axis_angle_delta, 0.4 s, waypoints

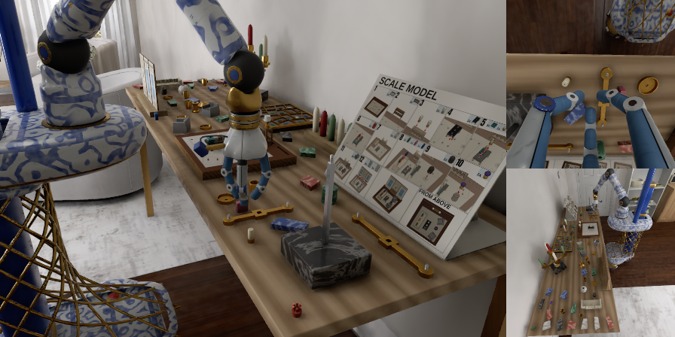R 357 -385 841, 0 1 -100, 49 87 1, 23, tips 0 -19 147, 17 9 147, -17 10 147. Base. Camera 78 -1082 1231, 36 84 -40, 92 -39 0

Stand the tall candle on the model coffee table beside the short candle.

position: -1.0 -5.0 -0.3; rotation: -0.92 0.39 0.02 0.5; gripper: 2.3; thumb: 0.0 0.0 0.0; index: 0.0 0.0 0.0; middle: 0.0 0.0 0.0
base: 0.0 0.0 0.0
